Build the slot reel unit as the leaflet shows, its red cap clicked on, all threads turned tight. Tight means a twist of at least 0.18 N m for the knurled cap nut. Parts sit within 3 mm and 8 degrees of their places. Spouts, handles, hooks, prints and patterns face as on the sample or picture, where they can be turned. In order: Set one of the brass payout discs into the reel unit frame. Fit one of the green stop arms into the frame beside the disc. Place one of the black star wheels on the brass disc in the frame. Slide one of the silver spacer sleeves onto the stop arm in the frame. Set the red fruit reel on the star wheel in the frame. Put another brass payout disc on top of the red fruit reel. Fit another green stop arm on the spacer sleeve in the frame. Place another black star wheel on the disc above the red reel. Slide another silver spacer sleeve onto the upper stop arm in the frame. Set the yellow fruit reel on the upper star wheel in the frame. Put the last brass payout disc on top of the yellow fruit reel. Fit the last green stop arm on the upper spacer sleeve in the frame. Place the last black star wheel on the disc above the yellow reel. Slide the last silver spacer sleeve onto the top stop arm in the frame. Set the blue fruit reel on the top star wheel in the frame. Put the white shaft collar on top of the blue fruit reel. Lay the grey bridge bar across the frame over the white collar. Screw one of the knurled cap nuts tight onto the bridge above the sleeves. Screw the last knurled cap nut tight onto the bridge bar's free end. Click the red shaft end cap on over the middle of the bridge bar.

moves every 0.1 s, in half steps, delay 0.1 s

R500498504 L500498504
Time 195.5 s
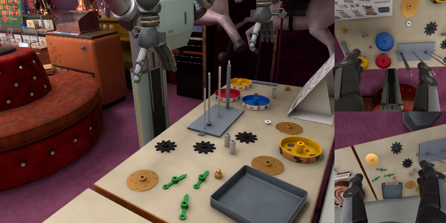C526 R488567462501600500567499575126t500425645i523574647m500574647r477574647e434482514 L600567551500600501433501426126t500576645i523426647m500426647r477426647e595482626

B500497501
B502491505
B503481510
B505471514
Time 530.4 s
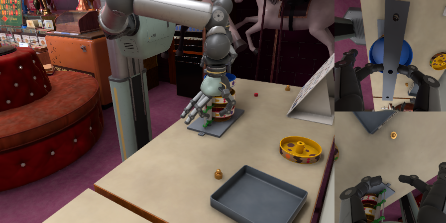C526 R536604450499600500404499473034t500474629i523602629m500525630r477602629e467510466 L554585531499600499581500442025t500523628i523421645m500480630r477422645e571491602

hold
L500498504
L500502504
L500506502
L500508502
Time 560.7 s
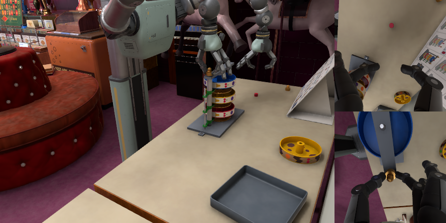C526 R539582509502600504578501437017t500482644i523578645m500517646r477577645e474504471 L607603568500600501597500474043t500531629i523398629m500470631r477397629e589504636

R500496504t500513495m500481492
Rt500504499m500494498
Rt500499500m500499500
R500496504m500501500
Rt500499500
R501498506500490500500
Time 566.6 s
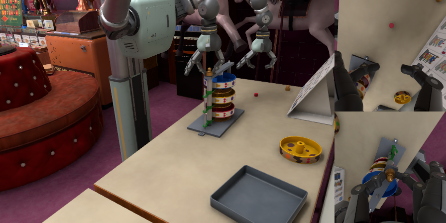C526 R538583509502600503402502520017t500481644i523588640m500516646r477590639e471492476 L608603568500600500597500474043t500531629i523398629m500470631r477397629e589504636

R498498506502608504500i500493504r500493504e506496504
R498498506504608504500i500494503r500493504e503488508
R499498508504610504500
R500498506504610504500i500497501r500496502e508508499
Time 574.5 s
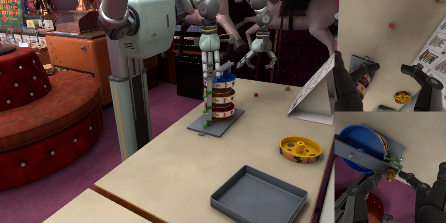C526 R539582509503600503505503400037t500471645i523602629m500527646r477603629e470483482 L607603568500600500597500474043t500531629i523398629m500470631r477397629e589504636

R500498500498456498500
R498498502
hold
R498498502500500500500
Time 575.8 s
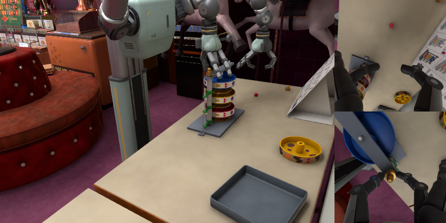C526 R539583509502600504541502409025t500478645i523602629m500521646r477603629e470483483 L608603568500600500597500474043t500531629i523398629m500470631r477397629e589504636

R496500502502586502500t500505500m500496500
R494500500502606504500t500503500m500501500
R496500500504610504500t500506497i500498502m500490496r500498502e505514490
R496500502504608504500t500513494i500496504m500479491r500495504
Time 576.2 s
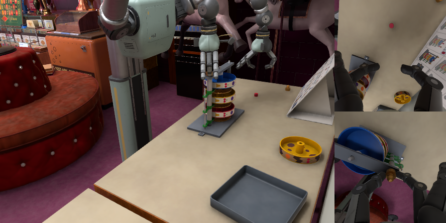C526 R539583509503600504478504403021t500481645i523602629m500520647r477603629e470486480 L608603568500600500597500474043t500531629i523398629m500470631r477397629e589504636

R496500502504610504500t500519491i500494505m500471486r500494505
R496498502504610504500t500518492i500494505m500472487r500494505
R496498504504610504500i500494505r500494505e507514493
R496498504502608504500i500494505r500494505
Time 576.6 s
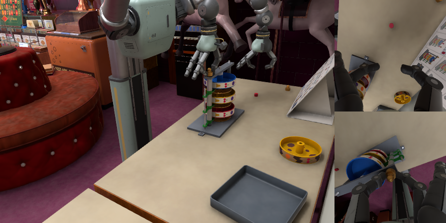C526 R539583509503600504413505451018t500482644i523597634m500518646r477597634e470490477 L608603568500600500597500474043t500531629i523398629m500470631r477397629e589504636

R494498505502610504500i500493505r500493505
R494498505504608504500m500474488
R496498506504610504500e508514495
R495498508503608506500i500496503r500497502
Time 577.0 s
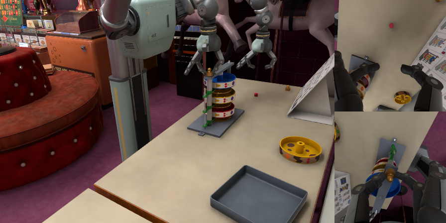C526 R539583509503600503405502532017t500482644i523589640m500517646r477589640e470493475 L608603568500600500597500474043t500531629i523398629m500470631r477397629e589504636

R495496508504610504500i500495503r500497502e505494506
R497498508504610504500e503490508
R497496508504608504500i500500499r500499500e508504501
R497498508504608504500i500499500e508510497
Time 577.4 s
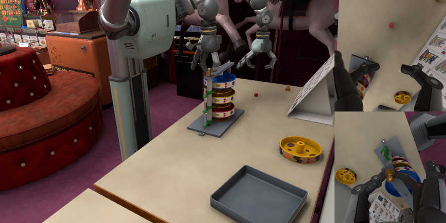C526 R538583509503600503460499592017t500481645i523584643m500516646r477586642e471492476 L607603568500600500597500474043t500531629i523398629m500470631r477397629e589504636

R499498508504608504500i500498501r500499500e506496504
R499496508504608504500i500495503r500496502e506496504
R499496508504608504500e506508499
R500498506506606502500i500497501r500495502e504502500
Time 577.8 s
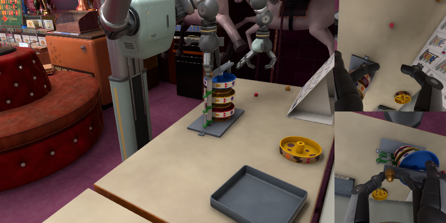C526 R539583509503600503541497591017t500481644i523582644m500516646r477584642e471493476 L607603568500600500597500474043t500531629i523398629m500470631r477397629e589504636

R501496506506608502500e502494504
R501496506504610502500r500497501
R501496506504610504500i500498501r500497501e506512497
R501496506504610504500e504496504
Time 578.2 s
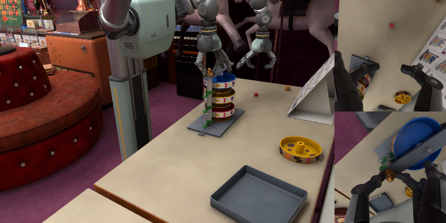C526 R539583509503600503595496531017t500481644i523580644m500517646r477580644e471493475 L607603568500600500597500474043t500531629i523398629m500470631r477397629e589504636

R502496504502602502500e501492506
R500496504502574500500
R500496504502542500500
R502496504502528500500
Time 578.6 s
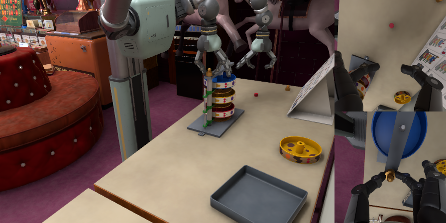C526 R539583509503600504595499468017t500482644i523578645m500517646r477578645e471493475 L607603568500600500597500474043t500531629i523398629m500470631r477397629e589504636

R502496504500524500500
R500496504500524500500
R500496504500524500500e504498502
R501496506500524500500
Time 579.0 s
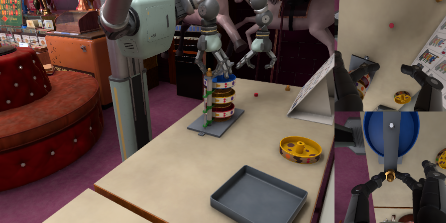C526 R539583509503600503586500450017t500482644i523578645m500517646r477578645e471494475 L607603568500600500597500474043t500531629i523398629m500470631r477397629e589504636

R501498508500520500500e518556475
R500498504502514500500e521586464
hold
hold
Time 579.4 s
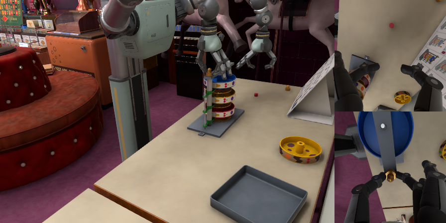C526 R539583509503600504579500438017t500482644i523578645m500517646r477578645e473504471 L607603568500600501597500474043t500531629i523398629m500470631r477397629e589504636

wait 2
R500496504t500509497m500486495
R500494504t500501500m500499500
Rt500499500m500501500
hold
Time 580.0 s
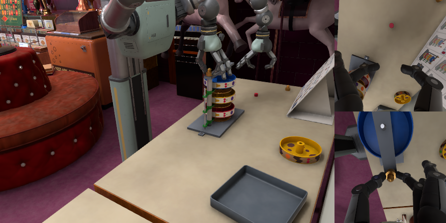C526 R539583509503600504579500438019t500482644i523578645m500518647r477578645e474505470 L607603568500600500597500474043t500531629i523398629m500470631r477397629e589504636

R502496504t500499499m500500499
R502498504498492500500t500499499i500502499m500500499r500502499
R502498504498454498500t500495500i500503499m500504500r500503499e501466516
R500498504498412496500t500492500i500513493m500506500r500514493e489428533
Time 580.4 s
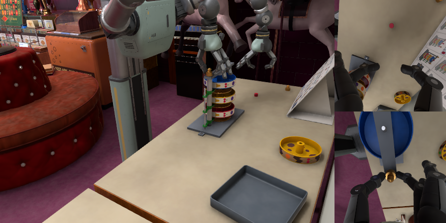C526 R539582510503600503580500440022t500480644i523578645m500520646r477578645e474504471 L607603568500600500597500474043t500531629i523398629m500470631r477397629e589504636

R498496504496394496500t500491500i500517490r500517491e489432533
R496496502496392496500t500495500i500517489r500516490
R496500502498392496500r500511492e499482512
R498500500498390496500i500507494r500507494
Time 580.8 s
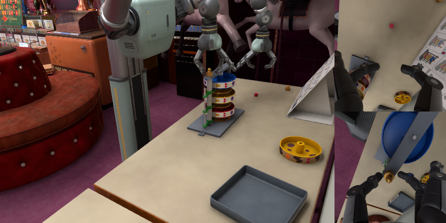C526 R539582510503600503600497510035t500472644i523594636m500525646r477594636e472492476 L607603568500600500597500474043t500531629i523398629m500470631r477397629e589504636

R498498500498388496500i500505496r500505495
R496498502498390496500
R496498502496390496500i500504497r500503498
R496498502496390496500i500502498r500502498
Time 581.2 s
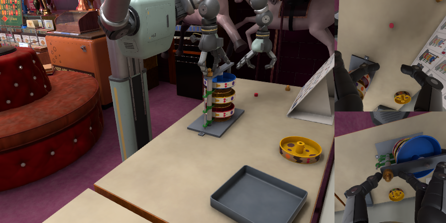C526 R539583510503600504560495580036t500472644i523601631m500526646r477598633e471489478 L608603568500600500597500474043t500531629i523398629m500470631r477397629e589504636

R498498502496390496500r500504496
R498498502498390496500i500501499e501484512
R496498500498390496500
R496498500496392496500
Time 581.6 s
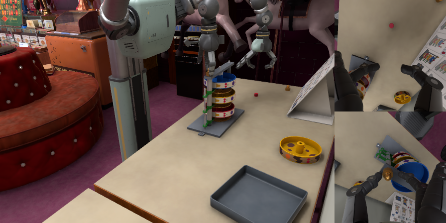C526 R539582511503600504480497598036t500472644i523601631m500526646r477601630e470487480 L608603568500600500597500474043t500531629i523398629m500470631r477397629e589504636

R498500500496390496500e503484516
R498498500496390496500
R496498500496390496500e502494504
R498498500498392496500
